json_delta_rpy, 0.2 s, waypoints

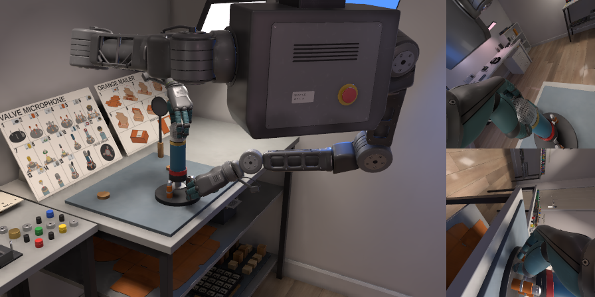R 356 168 37, 67 40 -62, -50 87 2, 4, tips 14 34 125, 15 61 126, 6 44 74, -10 40 66. L 417 200 233, -5 -2 -100, 99 12 -5, 49, tips 16 -14 124, 24 -78 125, 5 -78 126, -11 -43 55. Base. Camera -975 498 738, 89 -28 -37, -29 -96 3

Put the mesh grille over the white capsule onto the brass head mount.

{"right": {"position": {"x": -1.4, "y": -4.8, "z": -13.7}, "rotation": {"roll": -1.4, "pitch": 0.8, "yaw": 0.0}, "grip": 0.07, "thumb": {"thumb_x": 6.1, "thumb_y": -4.3, "thumb_z": 1.4}, "index": {"index_x": 1.6, "index_y": -1.6, "index_z": -0.2}, "middle": {"middle_x": -0.1, "middle_y": -0.1, "middle_z": -0.7}, "ring": {"ring_x": 0.0, "ring_y": 0.0, "ring_z": 0.1}}, "left": {"position": {"x": -0.6, "y": 0.3, "z": -0.2}, "rotation": {"roll": 0.3, "pitch": -0.3, "yaw": 22.9}, "grip": 0.58, "thumb": {"thumb_x": -0.1, "thumb_y": 2.3, "thumb_z": 0.0}, "index": {"index_x": 0.0, "index_y": -3.7, "index_z": 0.0}, "middle": {"middle_x": 0.8, "middle_y": -4.9, "middle_z": -0.9}, "ring": {"ring_x": 1.0, "ring_y": 2.6, "ring_z": 6.7}}}
